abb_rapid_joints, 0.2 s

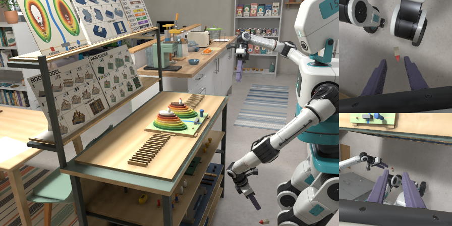R joints 113 67 -93 93 126 -91 35, 449 -277 1073, 3 50 -86, -6 -86 -50, 33. L joints 51 26 -108 66 -80 57 58, 290 144 527, -44 -21 -87, -43 90 0, 42. Torso joints 327. Base. Camera 288 1482 1574, 30 -88 -38, -95 -31 -4
T_ROB_R: MoveAbsJ [112.7,67.2,-93.0,93.1,125.6,-90.8,35.1], vmax, fine, tool0;
T_ROB_R: g_MoveTo 32.6;
T_ROB_L: MoveAbsJ [51.1,26.4,-107.9,65.7,-79.6,56.7,58.4], vmax, fine, tool0;
T_ROB_L: g_MoveTo 42.1;
Set_torso [326.7];
Set_base [0.0,0.0,0.0];

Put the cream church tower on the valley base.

T_ROB_L: MoveAbsJ [46.3,22.5,-106.8,56.7,-78.0,55.4,53.7], vmax, fine, tool0;
Set_base [0.2,0.0,0.0];
